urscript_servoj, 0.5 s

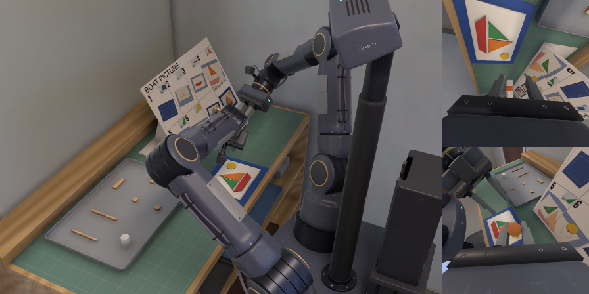R joints 34 19 -9 94 38 82 58, 420 -343 153, 27 78 -57, 92 -38 -8, 23. L joints -20 55 49 94 -78 45 20, 411 -238 137, 34 -51 -79, 94 22 27, 45. Torso joints 449. Base. Camera -156 877 1053, 37 -71 -60, -89 -45 -1
servoj([0.5994, 0.3238, -0.1493, 1.6394, 0.6694, 1.4267, 1.0127]) # right
rq_move(202) # right
servoj([-0.3500, 0.9643, 0.8636, 1.6376, -1.3569, 0.7889, 0.3530]) # left
rq_move(151) # left
set_torso([0.449])
set_base([0.000, 0.000, 0.0000])

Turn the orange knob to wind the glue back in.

servoj([0.5427, 0.4983, -0.0178, 1.5473, 0.7150, 1.6280, 0.8636]) # right
rq_move(255) # right
servoj([-0.2046, 0.7906, 0.8498, 1.8837, -1.7504, 0.4818, 0.8099]) # left
set_base([0.000, 0.000, 0.0002])
